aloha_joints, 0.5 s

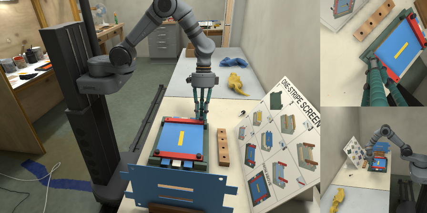R joints 17 -20 40 108 -43 43 18, 575 -121 68, 0 -32 -95, 0 -95 32, 21. Torso joints 771. Base. Camera 583 -860 572, -22 83 -52, 97 22 -7
[0.303, -0.356, 0.694, 1.887, -0.744, 0.754, 0.315, 0.16, 0.771, 0.000, 0.000, 0.000]

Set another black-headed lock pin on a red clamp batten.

[0.304, -0.356, 0.694, 1.887, -0.744, 0.753, 0.315, 0.24, 0.771, 0.000, 0.000, 0.000]
